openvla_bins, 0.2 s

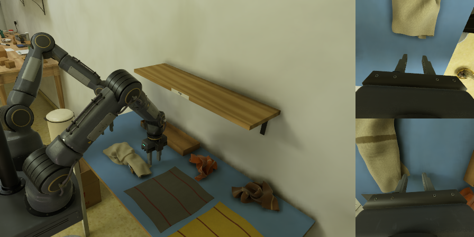R -109 192 1214, -6 87 48, 75 -28 60, 39. L -359 60 1321, -5 88 48, -75 28 -60, 40. Base. Camera 784, 6 -88 -48

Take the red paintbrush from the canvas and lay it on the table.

116 127 118 128 128 128 90 128 128 128 128 128 128 92 128 128 128
